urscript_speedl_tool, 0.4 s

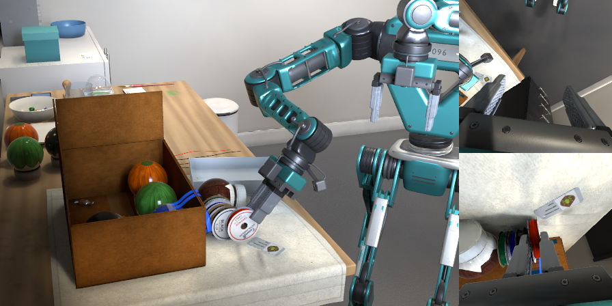R 62 592 1060, -59 76 -27, 42 0 -91, 19. L 345 373 1055, 0 100 0, 89 0 -45, 94. Camera 653, 1 39 92, 100 -1 0

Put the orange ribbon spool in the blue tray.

speedl(in_tool([-0.001, 0.000, 0.001, 0.00, 0.00, 0.00]), a=5) # right
rq_move(221) # right
speedl(in_tool([0.000, 0.000, 0.000, 0.00, 0.00, 0.00]), a=5) # left
rq_move(0) # left
